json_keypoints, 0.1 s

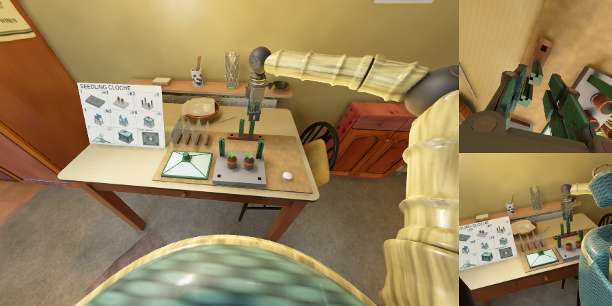R 783 -46 919, 0 0 -100, -99 -14 0, 38. Camera 130 7 1319, 69 7 -72, 9 -100 0
{"arm": {"points": [782.7, -46.6, 1038.8, 811.8, -42.3, 918.9, 754.1, -50.7, 918.7]}}

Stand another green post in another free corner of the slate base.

{"arm": {"points": [782.7, -44.9, 1023.2, 811.8, -41.2, 903.2, 754.2, -50.1, 903.1]}}
